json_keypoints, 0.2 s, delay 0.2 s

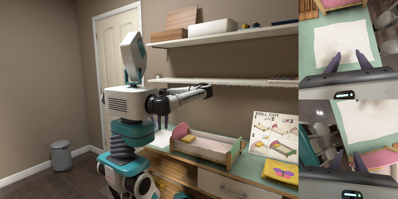R 292 -52 165, -4 2 -100, 92 -39 -4, 43. L 416 155 90, 0 -42 -91, -100 0 0, 62. Base. Camera -713 -831 610, 73 66 -18, 66 -75 -4
{"right": {"points": [296.7, -54.3, 284.8, 263.1, -39.9, 166.2, 321.5, -64.5, 163.7]}, "left": {"points": [415.5, 206.3, 198.3, 374.5, 155.5, 89.5, 456.7, 155.4, 89.7]}, "base": [0.0, 0.0, 0.000]}

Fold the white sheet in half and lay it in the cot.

{"right": {"points": [369.7, -35.1, 230.7, 336.8, -22.6, 111.7, 399.0, -35.0, 110.1]}, "left": {"points": [441.3, 216.7, 168.6, 406.7, 165.6, 60.0, 475.9, 165.9, 59.9]}, "base": [0.1, 0.0, 0.000]}
